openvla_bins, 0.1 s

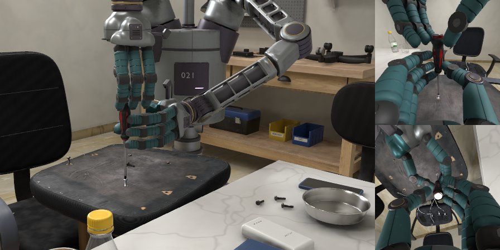R -162 -76 1256, -1 97 24, 40 22 -89, 37, tips 0 -34 232, 37 31 234, 0 31 235, -37 31 235. L -167 14 1280, -60 20 -77, -80 -16 58, 18, tips 0 26 232, 37 -26 234, 0 -20 235, -37 -14 234. Camera 461, 1 -97 -25

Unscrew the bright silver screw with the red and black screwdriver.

129 129 126 128 168 138 47 128 128 128 128 128 128 128 128 128 128 128 128 128 128 128 128 128 128 4 128 128 128 128 128 128 128 128 128 128 128 128
